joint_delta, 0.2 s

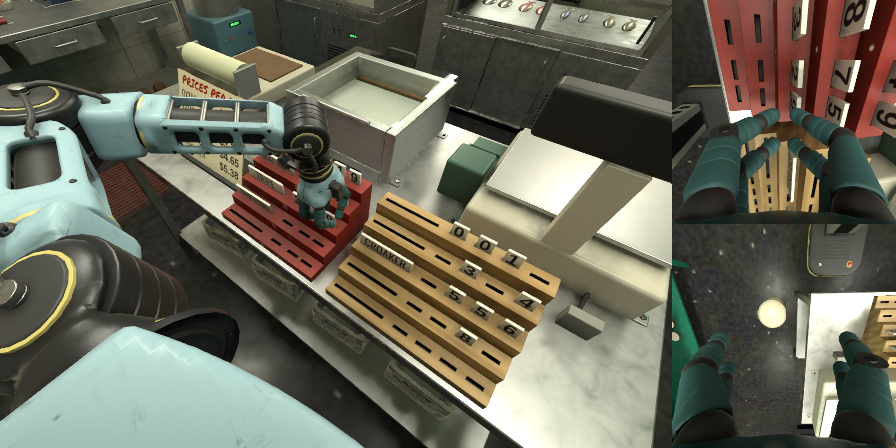R joints 10 117 2 106 -60 95 105, 375 -425 340, 0 0 -100, 0 100 0, 112, tips 19 -66 131, 19 66 131, -19 66 131, -19 -66 131. L joints 103 82 -111 125 -101 74 45, 420 320 140, 19 0 -98, 98 1 19, 9, tips 19 13 131, 19 -12 131, -19 -12 131, -19 12 131. Torso joints 805. Base. Head 39 50. Camera 112 48 601, 50 40 -77, 63 -78 0

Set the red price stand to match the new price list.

R499502504496504504498500 L539361474506521491639501t500500500i500499500m500499500r500501500 T497 B500500500
